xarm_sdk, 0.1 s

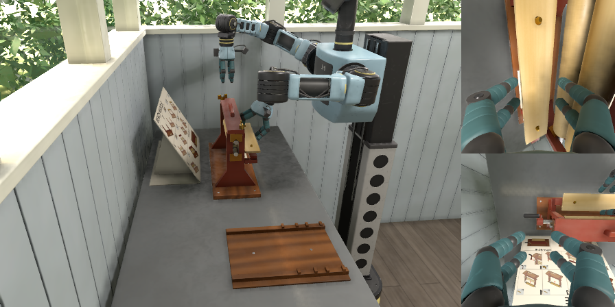R 446 -257 320, 0 0 -100, -4 100 0, 38, tips 18 -27 131, 19 27 131, -19 27 131, -19 -27 131. L 372 -34 161, 45 0 -89, 89 1 45, 59, tips 19 37 131, 19 -38 131, -19 -38 131, -19 37 131. Base. Camera 552 1272 705, -7 -90 -44, -100 8 0
right.set_servo_cartesian([446.3, -256.6, 319.6, 179.8, 0.2, -177.9])
right.set_gripper_position(290)
right.move_thumb(18.4, -27.0, 131.2)
right.move_index(18.6, 27.2, 131.0)
right.move_middle(-18.6, 27.2, 131.0)
right.move_ring(-18.6, -26.7, 130.9)
left.set_servo_cartesian([371.7, -34.2, 160.9, 153.2, 0.2, 90.5])
left.set_gripper_position(447)
left.move_thumb(19.3, 36.9, 130.8)
left.move_index(18.6, -38.1, 130.9)
left.move_middle(-18.6, -37.6, 130.8)
left.move_ring(-18.6, 37.2, 130.9)
base.move(0.0, 0.0, 0.0)

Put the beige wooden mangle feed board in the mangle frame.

right.set_servo_cartesian([446.2, -256.6, 319.7, 179.8, 0.2, -177.9])
right.set_gripper_position(285)
right.move_thumb(18.8, -27.0, 130.8)
right.move_index(18.6, 26.9, 130.9)
right.move_ring(-18.6, -27.2, 130.9)
left.set_servo_cartesian([343.2, -34.9, 194.4, 152.2, 0.0, 90.6])
left.set_gripper_position(443)
left.move_thumb(19.3, 37.1, 130.8)
left.move_index(18.6, -37.9, 130.9)
left.move_middle(-18.6, -36.9, 130.7)
left.move_ring(-18.6, 37.0, 130.9)
base.move(0.0, 0.1, 0.0)
